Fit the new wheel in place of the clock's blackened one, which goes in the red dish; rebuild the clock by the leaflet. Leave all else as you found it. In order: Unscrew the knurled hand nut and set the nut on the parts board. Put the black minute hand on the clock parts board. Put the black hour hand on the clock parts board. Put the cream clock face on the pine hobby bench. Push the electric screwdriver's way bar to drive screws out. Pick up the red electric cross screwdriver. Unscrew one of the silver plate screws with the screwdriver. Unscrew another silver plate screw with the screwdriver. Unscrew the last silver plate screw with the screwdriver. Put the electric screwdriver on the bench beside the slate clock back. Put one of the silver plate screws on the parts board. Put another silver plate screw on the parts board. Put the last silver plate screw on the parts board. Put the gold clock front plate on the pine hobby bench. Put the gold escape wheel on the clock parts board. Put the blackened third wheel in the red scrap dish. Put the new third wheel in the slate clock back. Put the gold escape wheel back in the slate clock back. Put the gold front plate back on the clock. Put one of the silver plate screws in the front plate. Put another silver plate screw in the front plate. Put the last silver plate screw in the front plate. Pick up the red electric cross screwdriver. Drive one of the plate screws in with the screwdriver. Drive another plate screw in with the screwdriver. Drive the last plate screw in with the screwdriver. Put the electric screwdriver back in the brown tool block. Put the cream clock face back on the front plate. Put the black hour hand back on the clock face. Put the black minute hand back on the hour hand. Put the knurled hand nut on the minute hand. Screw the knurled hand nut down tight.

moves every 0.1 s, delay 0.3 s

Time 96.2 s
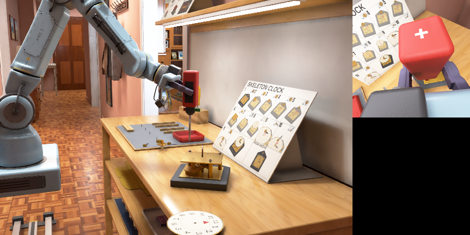C510 R514532529588541476473501404041e412455550

R495530521500489525500
R495529520499489525500
R495528520499489525500
R495528518498489526500
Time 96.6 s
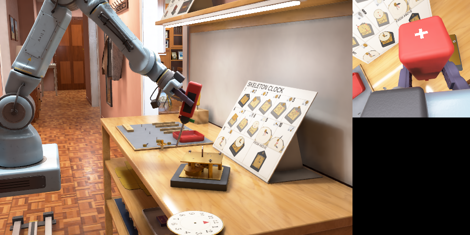C510 R513544538574566489487499401041e414456549

R494527519497489526500
R494528519497489525500
R494527518496490525500
R494527518496490526500
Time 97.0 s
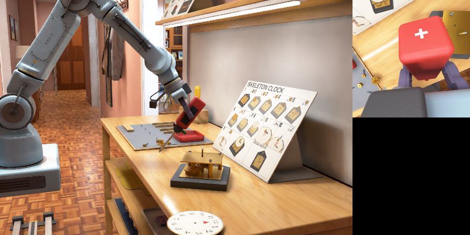C510 R511557546544590498505495400041e422460550

R494527519496491526500
R494528518495492526500
R494531518495493526500
R494534516495495525500
